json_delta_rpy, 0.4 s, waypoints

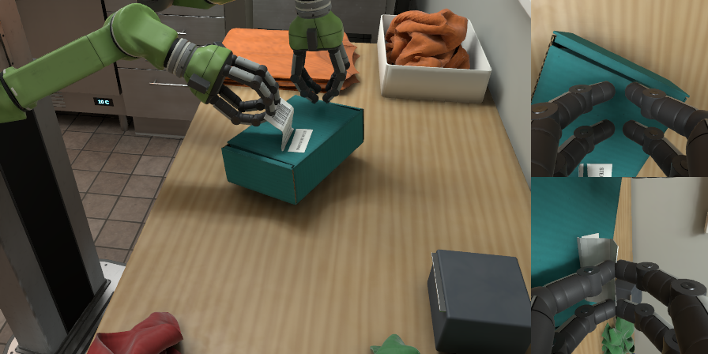R 505 -9 168, 90 6 -42, 42 3 91, 0, tips 18 -8 145, 18 2 144, -18 1 144, -18 -9 143. L 567 116 138, 15 1 -99, 99 7 15, 7, tips 18 12 146, 18 -12 147, -18 -11 146, -18 11 146. Base. Camera 709 -727 613, -22 75 -63, 96 28 0

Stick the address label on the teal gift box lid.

{"right": {"position": {"x": -0.2, "y": 0.3, "z": 0.6}, "rotation": {"roll": 0.2, "pitch": -0.1, "yaw": 0.0}, "thumb": {"thumb_x": -0.6, "thumb_y": 22.8, "thumb_z": -13.8}, "index": {"index_x": 0.0, "index_y": -28.9, "index_z": -20.9}, "middle": {"middle_x": 0.0, "middle_y": -27.9, "middle_z": -19.9}, "ring": {"ring_x": 1.0, "ring_y": 25.0, "ring_z": -14.0}}, "left": {"position": {"x": -0.1, "y": 0.0, "z": -0.5}, "rotation": {"roll": -0.4, "pitch": 0.1, "yaw": 0.0}, "grip": 0.07, "thumb": {"thumb_x": 0.0, "thumb_y": 0.1, "thumb_z": 0.0}, "index": {"index_x": 0.0, "index_y": -0.2, "index_z": 0.0}, "middle": {"middle_x": 0.0, "middle_y": -0.9, "middle_z": 0.1}, "ring": {"ring_x": 0.0, "ring_y": 0.3, "ring_z": 0.1}}, "base": {"forward": 0.0, "left": 0.1, "turn_left": 0.0}}
